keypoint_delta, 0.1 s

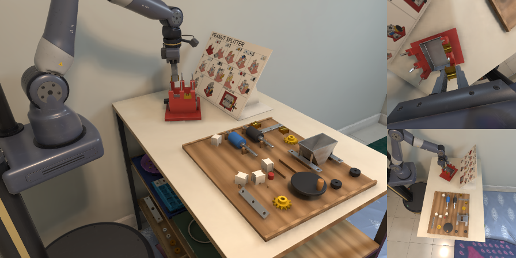R -85 402 1084, 0 100 1, 1 1 -100, 23. Base. Camera 1423, -2 51 86, 100 3 0

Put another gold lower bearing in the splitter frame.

R500506501501500477500500522 B500500500
